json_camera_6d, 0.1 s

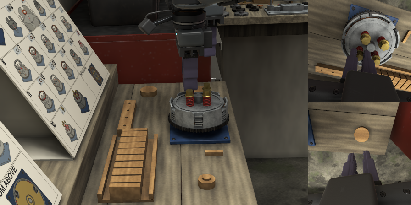R 131 -129 1164, 5 92 40, -22 -38 90, 17. L 76 -42 1006, 5 92 40, 4 40 -92, 13. Base. Camera 468, -5 -92 -40
{"right": {"position": [0.131, -0.129, 1.164], "rotation": [-0.975, 0.129, -0.182, -0.218, -0.377, 0.900], "gripper": 0.017}, "left": {"position": [0.076, -0.042, 1.006], "rotation": [0.998, -0.061, 0.019, 0.041, 0.399, -0.916], "gripper": 0.013}, "base": [0.000, 0.000, 0.000]}

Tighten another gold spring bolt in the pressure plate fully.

{"right": {"position": [0.131, -0.129, 1.163], "rotation": [-0.975, 0.129, -0.182, -0.218, -0.377, 0.900], "gripper": 0.017}, "left": {"position": [0.075, -0.042, 1.005], "rotation": [0.981, -0.120, 0.153, 0.188, 0.378, -0.907], "gripper": 0.011}, "base": [0.000, 0.000, 0.000]}
